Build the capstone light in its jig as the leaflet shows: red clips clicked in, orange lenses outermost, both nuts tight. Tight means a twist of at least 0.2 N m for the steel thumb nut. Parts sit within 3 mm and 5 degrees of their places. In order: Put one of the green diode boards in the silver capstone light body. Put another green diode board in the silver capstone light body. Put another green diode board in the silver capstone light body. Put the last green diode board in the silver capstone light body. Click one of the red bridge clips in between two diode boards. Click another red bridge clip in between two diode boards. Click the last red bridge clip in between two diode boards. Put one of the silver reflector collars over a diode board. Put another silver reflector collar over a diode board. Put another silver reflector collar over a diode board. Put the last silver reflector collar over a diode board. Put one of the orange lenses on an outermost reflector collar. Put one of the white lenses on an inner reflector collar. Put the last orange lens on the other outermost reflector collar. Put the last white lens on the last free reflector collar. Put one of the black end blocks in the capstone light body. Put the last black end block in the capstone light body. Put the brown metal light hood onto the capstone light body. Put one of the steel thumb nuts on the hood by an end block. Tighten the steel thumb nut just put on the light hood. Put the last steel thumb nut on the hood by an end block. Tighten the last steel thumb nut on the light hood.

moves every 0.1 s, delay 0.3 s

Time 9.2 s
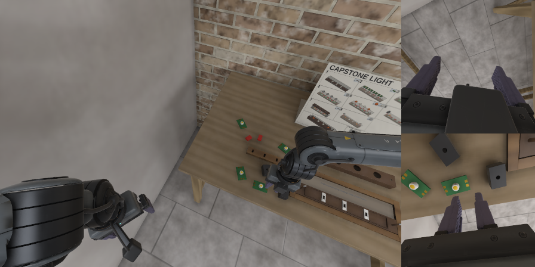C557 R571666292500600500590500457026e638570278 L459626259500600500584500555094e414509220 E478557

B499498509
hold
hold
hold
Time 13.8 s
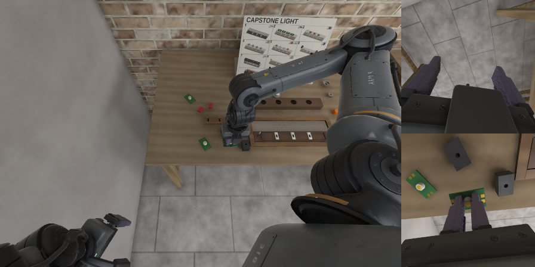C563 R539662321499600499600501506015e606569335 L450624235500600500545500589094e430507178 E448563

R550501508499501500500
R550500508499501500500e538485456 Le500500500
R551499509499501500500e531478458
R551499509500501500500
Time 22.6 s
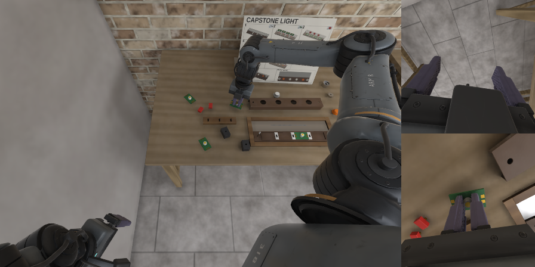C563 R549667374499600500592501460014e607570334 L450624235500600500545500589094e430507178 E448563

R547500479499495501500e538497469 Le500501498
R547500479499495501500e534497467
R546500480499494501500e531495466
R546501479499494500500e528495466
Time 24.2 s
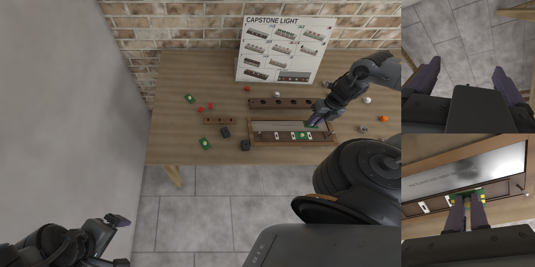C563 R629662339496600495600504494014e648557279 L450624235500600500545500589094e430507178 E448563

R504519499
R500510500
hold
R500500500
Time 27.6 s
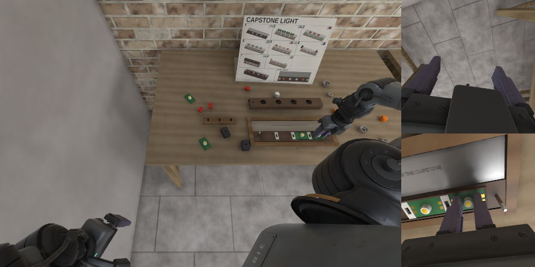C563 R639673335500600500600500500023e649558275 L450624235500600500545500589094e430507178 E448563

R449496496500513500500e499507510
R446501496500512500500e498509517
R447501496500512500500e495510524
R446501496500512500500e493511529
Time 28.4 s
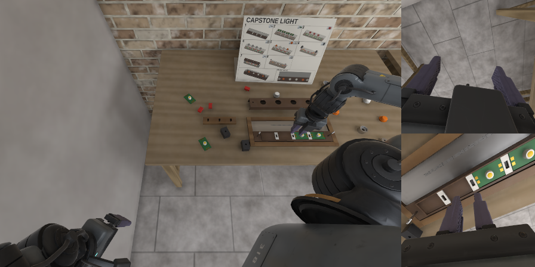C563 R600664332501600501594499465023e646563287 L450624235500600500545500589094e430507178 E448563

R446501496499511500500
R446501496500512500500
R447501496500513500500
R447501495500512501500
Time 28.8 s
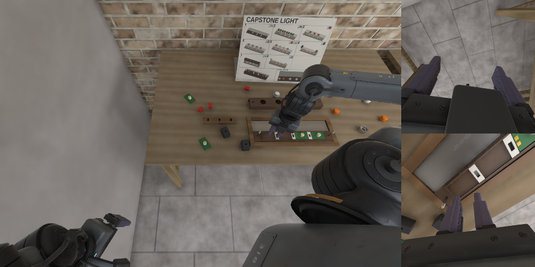C563 R576664330501600501586500449023e636566307 L450624235500600500545500589094e430507178 E448563

R447501495500512501500
R446501496500512500500
R447501496500512500500e443502536
R446501496500512500500e442501529
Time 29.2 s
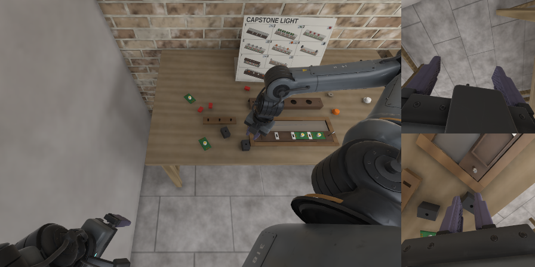C563 R552664328500600501575500434023e617569328 L450624235500600500545500589094e430507178 E448563

R447501496500512500500e442500524
R450502495499511500500
R454501497500510501500
R465501497500508501500
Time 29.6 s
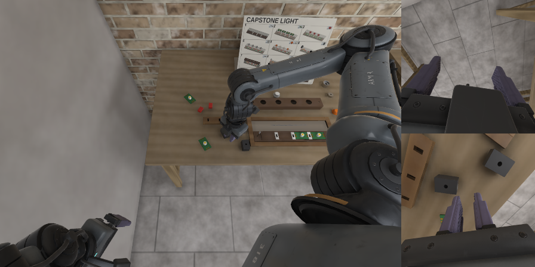C563 R528665326501600501562500421023e590570341 L450624235500600500545500589094e430507178 E448563

R477500497500505500500
R489500499
R497500500500501500500
hold
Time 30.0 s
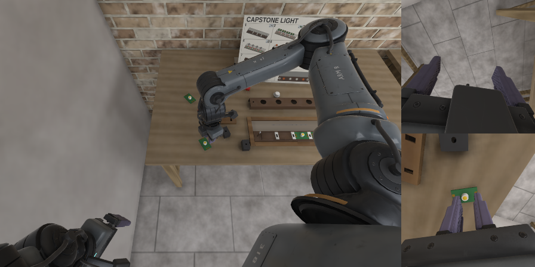C563 R510665324501600500550500414023e574570345 L450623235500600500545500589094e430507178 E448563

hold
R500510501500500501503
R500519502
R501522502
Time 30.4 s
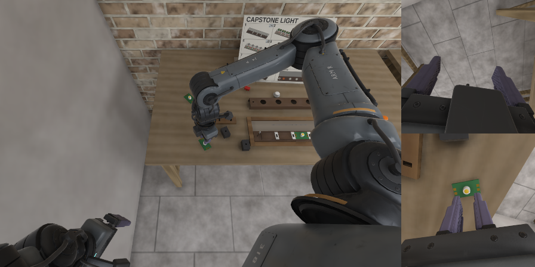C563 R509665324501600500549500413023e573570345 L450624235500600500545500589094e430507178 E448563

R500522502
R500519501
R500514500
R500507500
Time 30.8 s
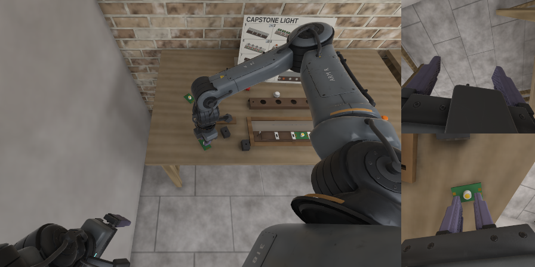C563 R509673325500600500549500413026e572574345 L450624235500600500545500589094e430507178 E448563

R500502500
hold
hold
R500500500500500500474
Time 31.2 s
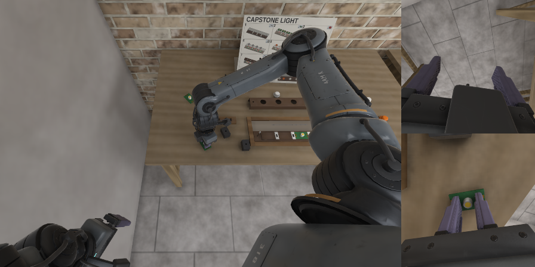C563 R509678325500600500549500413026e571576345 L450624235500600500545500589094e430507178 E448563

hold
hold
hold
hold
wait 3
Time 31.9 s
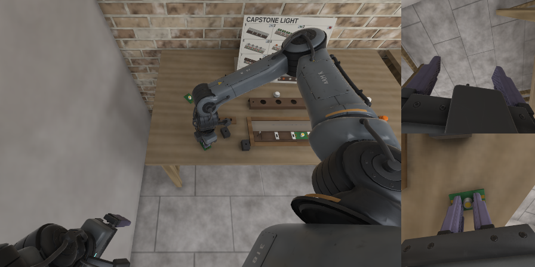C563 R509678325500600500549500413015e571576345 L450624235500600500545500589094e430507178 E448563

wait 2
R500487500
R501473500500499501500
R507464502500493501500e518481500
R517463502500486500500
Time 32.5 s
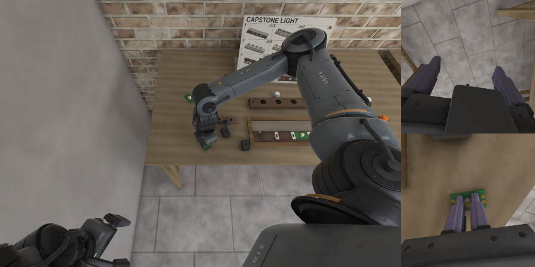C563 R509676325500600500549500413014e571575345 L450624235500600500545500589094e430507178 E448563

R533475503500484500500
R547490504499484501500
R553498505499484501500
R553500505500485501500
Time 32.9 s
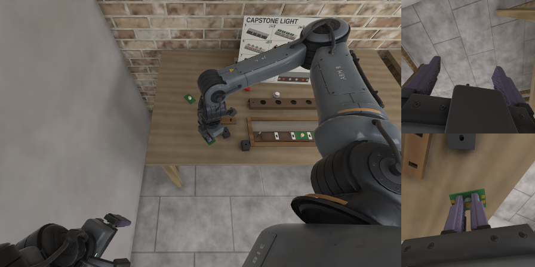C563 R517662326499600500563501422014e584569343 L450624235500600500545500589094e430507178 E448563

R551501505500485501500
R552501505500485500500
R553500505499485500500
R553500505499485501500e548499455
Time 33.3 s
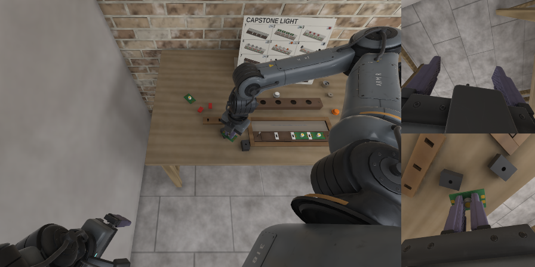C563 R540662328496600499580502440014e611569332 L450624235500600500545500589094e430507178 E448563

R553500505500485501500e542495455
R553501504500485501500e534491456
R553500506499485500500e528489459
R552500506499485500500
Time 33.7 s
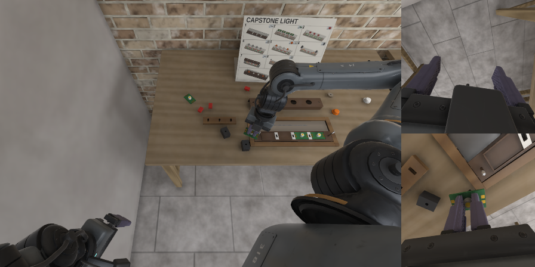C563 R564662330496600497591503459014e632568313 L450624235500600500545500589094e430507178 E448563

R552500505500485500500
R551503504500485501500
R541514504499485501500e507497482
R529525503499486500500e503502495
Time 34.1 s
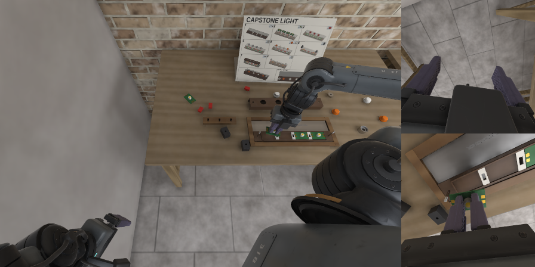C563 R587662333496600495598503481014e643562295 L450624235500600500545500589094e430507178 E448563

R514525502500491500500
R505520501
R501511500
hold
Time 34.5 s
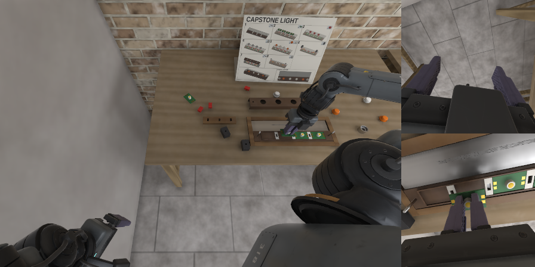C563 R601671334496600493600504500014e644562292 L450624235500600500545500589094e430507178 E448563

hold
hold
R498503501500499500500
R497505501
R498505501500499500500
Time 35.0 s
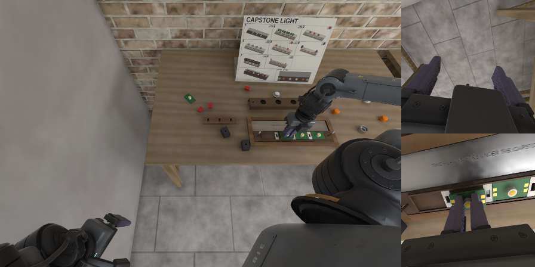C563 R601673334496600494600504500014e644562293 L450624235500600500545500589094e430507178 E448563

R500503501
R501502502
R502501502
R501501501502500499500
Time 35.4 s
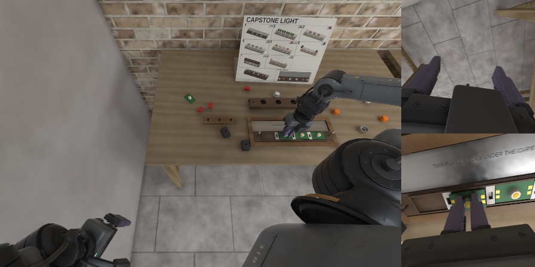C563 R600675334496600494600504502014e643563294 L450624235500600500545500589094e430507178 E448563

R501502501504500498500
R500502501504500498500
R500502501504500498500
R500502501503500498500
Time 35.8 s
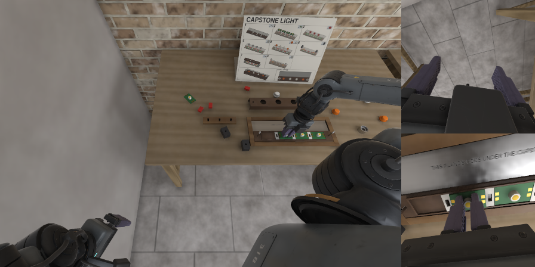C563 R601676335497600495600503502014e643563294 L450624235500600500545500589094e430507178 E448563

R499501500
hold
hold
hold
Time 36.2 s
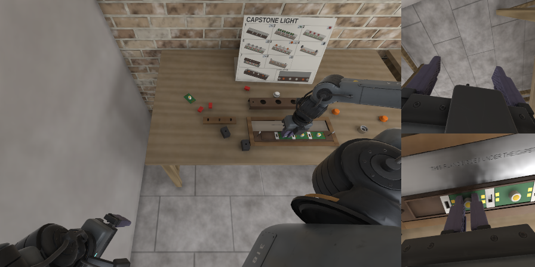C563 R601677335500600500600500502014e643563294 L450624235500600500545500589094e430507178 E448563

R500500500500499500510
R500500500500499500509
hold
hold
hold
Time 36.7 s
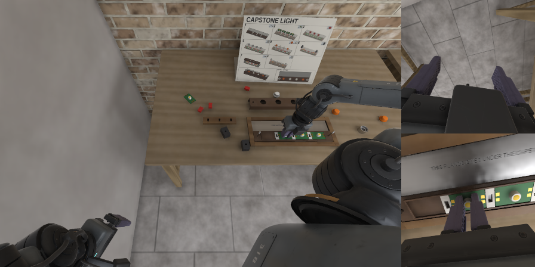C563 R601677335500600500600500502014e643563294 L450624235500600500545500589094e430507178 E448563

hold
hold
hold
hold
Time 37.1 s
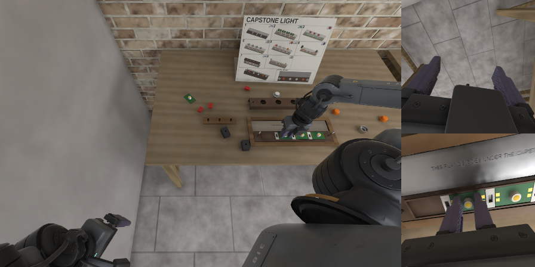C563 R600677335500600500600500502023e643563294 L450624235500600500545500589094e430507178 E448563

hold
R500488500500501500500e503500493
R497475501500502500500e503497491
R487471507500506500500e500496500
R476472513500510500500e495502512
R463482519500511500500e487507529
R457495521499511500500
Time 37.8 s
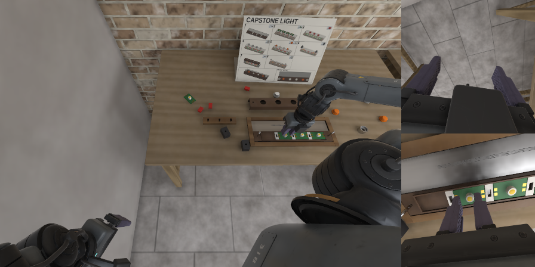C563 R598668336500600500600500498023e644562292 L450624234500600500545500589094e430507178 E448563

R454500523499511500500
R454501523500510500500
R454501523500510500500
R454502523500510500500
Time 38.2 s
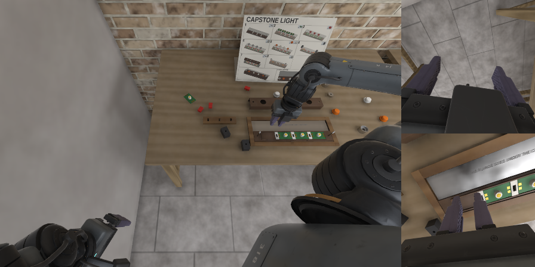C563 R580663345500600500598500481023e636565308 L450624235500600500545500589094e430507178 E448563

R454501523500510500500
R454501523500510500500
R455501523501510500500
R454501523501510500500
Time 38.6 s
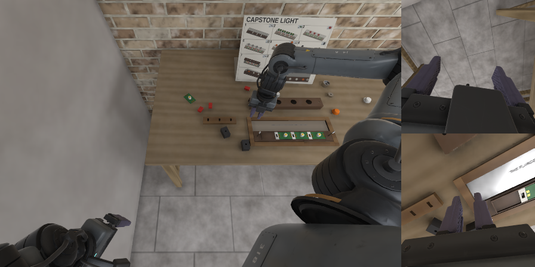C563 R560664355500600499594500466023e620567325 L450624235500600500545500589094e430507178 E448563

R454501522500510500500e457501524
R454500522500510500500
R454500524501510500500
R455502523500510500500
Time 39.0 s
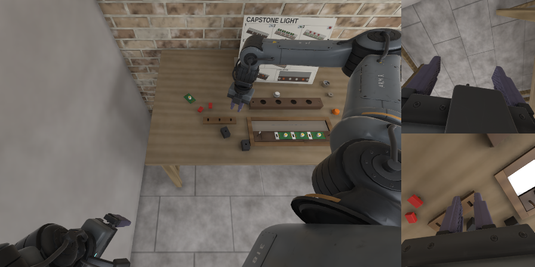C563 R539665365500600499587500451023e601570337 L450624235500600500545500589094e430507178 E448563

R455501522500510500500
R455500523501510500500
R455501522501510500500
R455501522500510500500e443501500
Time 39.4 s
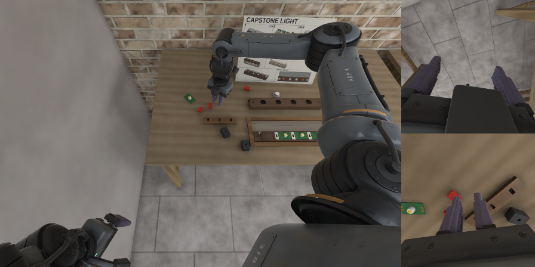C563 R519665376500600499579499438023e579571344 L450624235500600500545500589094e430507178 E448563

R457501521500509500500e441497496
R461500520501508500500e445499491
R471500515501507500500e455503490
R482500510501505500500
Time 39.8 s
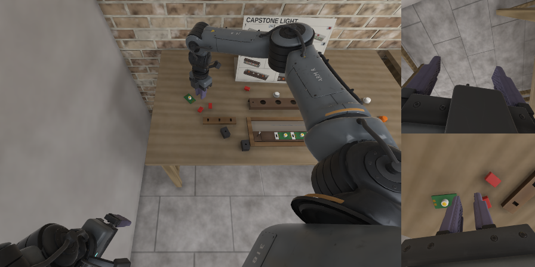C563 R499666385500600499568499427023e554572344 L450624235500600500545500589094e430507178 E448563

R492500506
R498500502
hold
hold
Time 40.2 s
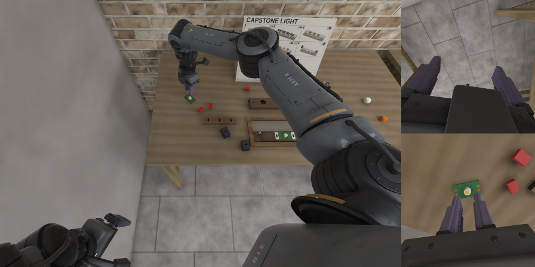C563 R490666390500600500563500422023e539574341 L450624235500600500545500589094e430507178 E448563

R500510500500499500503
R500520500
R499524498500499500500
R499523499
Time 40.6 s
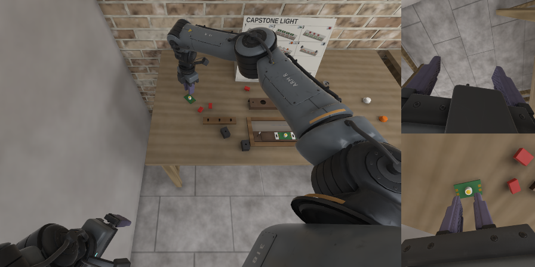C563 R490667390500600500563500423023e538574340 L450624235500600500545500589094e430507178 E448563

R500520500
R499515500
R500508500
hold
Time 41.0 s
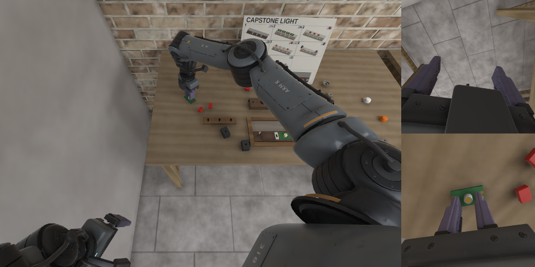C563 R489677390500600500564500423026e534581338 L450624235500600500545500589094e430507178 E448563

hold
R500500500500499500474
hold
hold
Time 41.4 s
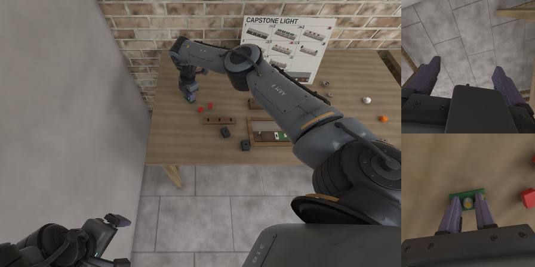C563 R489679390500600500564500423026e534582338 L450624235500600500545500589094e430507178 E448563

hold
hold
hold
hold
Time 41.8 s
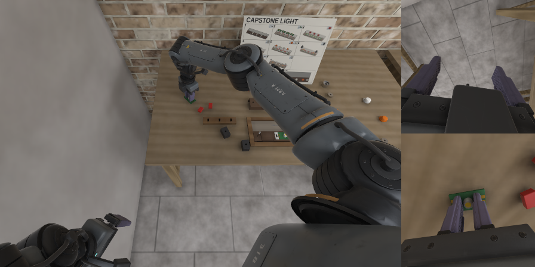C563 R489679390500600500565500424015e534582338 L450624235500600500545500589094e430507178 E448563

hold
R500487500
R501473499500499500500
R508462496500494501500
R518462490500490501500
R532475482499488501500
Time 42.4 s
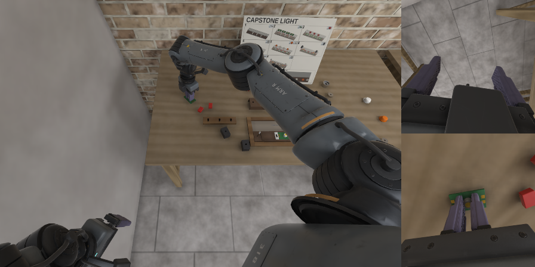C563 R489675390500600500565500424014e537578340 L450624234500600500545500589094e430507178 E448563

R542491475499488501500e563487509
R545499472499489501500
R546500472499489501500
R546500472499489501500
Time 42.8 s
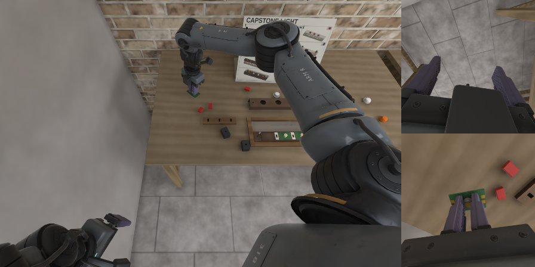C563 R500662384499600500576501435014e562569345 L450624235500600500545500589094e430507178 E448563

R547501472498489500500
R547501472498489500500
R546501473499489501500
R546500472499490501500
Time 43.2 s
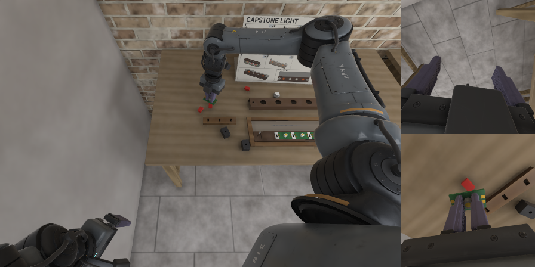C563 R520662371497600500586502448014e587568342 L450624235500600500545500589094e430507178 E448563

R546500472499490500500
R546500473499489500500
R546500473499489501500
R547501472499489501500e542501464
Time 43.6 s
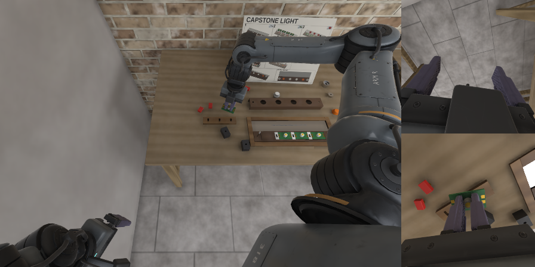C563 R541662359496600498593503463014e609568333 L450624235500600500545500589094e430507178 E448563

R546501472499489500500e539502462
R545501473499490500500e535495462
R544502474499489501500e532489460
R539513478499489501500e522491468
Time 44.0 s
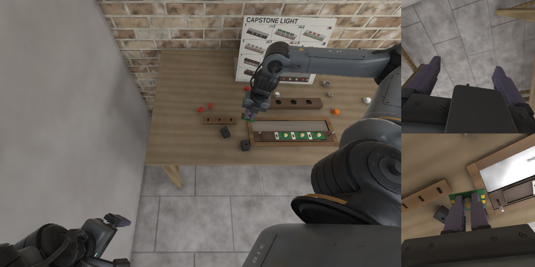C563 R562662347496600496598503480014e628569317 L450624235500600500545500589094e430507178 E448563

R529524483499490500500e512496482
R515526491499493500500e503500496
R505521497
R501511500
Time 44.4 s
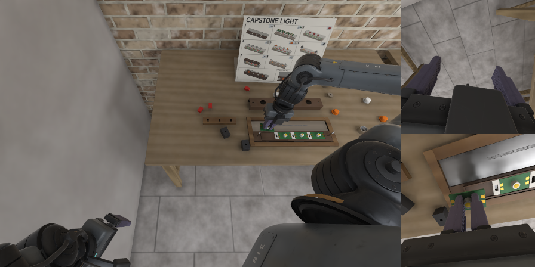C563 R580666336496600494600504496014e638565304 L450624235500600500545500589094e430507178 E448563

hold
R500500500
hold
hold
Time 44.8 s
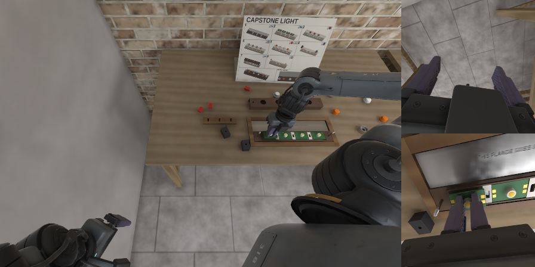C563 R582674335496600493600504500014e637566305 L450624235500600500545500589094e430507178 E448563

R498503499
R497506498
R498505499
R499503500
R501502501
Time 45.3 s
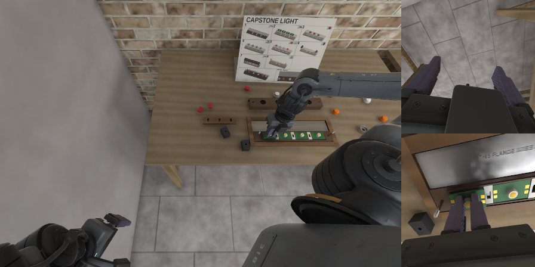C563 R582675334496600493600504500014e637566306 L450624235500600500545500589094e430507178 E448563

R502501502
R502502502502499499500
R501502501504499497500
R500502501505500497500
